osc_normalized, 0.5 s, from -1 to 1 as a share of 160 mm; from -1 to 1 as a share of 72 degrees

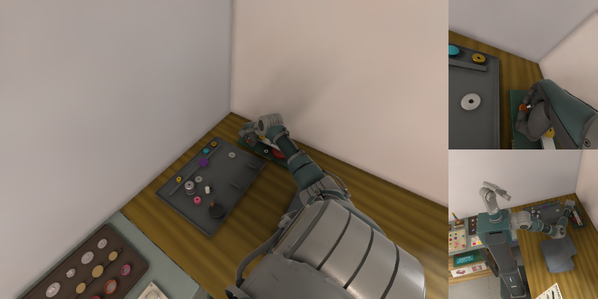R 477 -598 16, 2 -1 -100, 91 -41 2, 8, tips 17 30 107, 18 61 108, 6 45 62, -10 43 56, -22 42 51. Base. Head -46 48. Camera 106 -62 682, 47 -48 -75, -72 -70 0

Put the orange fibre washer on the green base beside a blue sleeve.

[-0.004, 0.005, -0.024, 0.000, 0.000, 0.000, 1.00, 0.000, 0.000, 0.000, 0.000, 0.000, 0.000, 0.000, 0.000, 0.000, 0.000, 0.000, 0.000, 0.000, 0.000, 0.000, 0.000, 0.000, 0.000, 0.000, 0.000]
